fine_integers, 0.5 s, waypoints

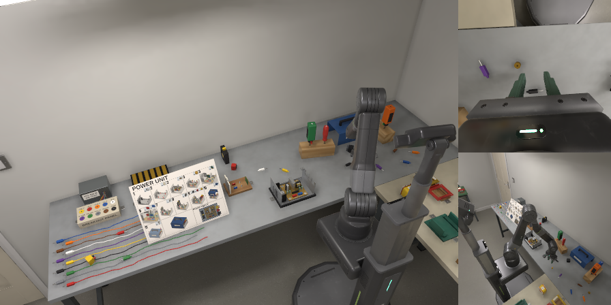R 363 -232 82, 0 2 -100, -5 100 2, 38. Base. Camera -722 775 1470, 71 -20 -67, -34 -94 -8
36348,-23228,8230,735,-31404,-249,3768,0,0,0

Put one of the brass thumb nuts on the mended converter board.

35816,-27981,7042,750,-31387,-113,3768,4,12,0
